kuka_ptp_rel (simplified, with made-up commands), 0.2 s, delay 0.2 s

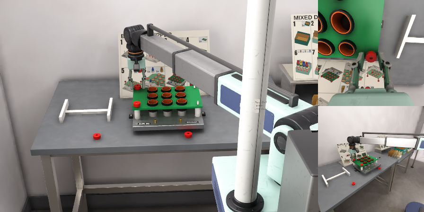R joints -29 90 222 222 0 -90 -155, 841 438 114, 0 0 -100, -7 100 0, 37. Torso joints 698. Camera -847 385 923, 88 -2 -48, -4 -100 -3

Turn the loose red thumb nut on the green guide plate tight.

PTP_REL {A1 -0.01, A2 0.00, A3 0.0, A4 0.0, A5 -0.02, A6 -0.01, A7 -0.22}
GRIP(18.2)
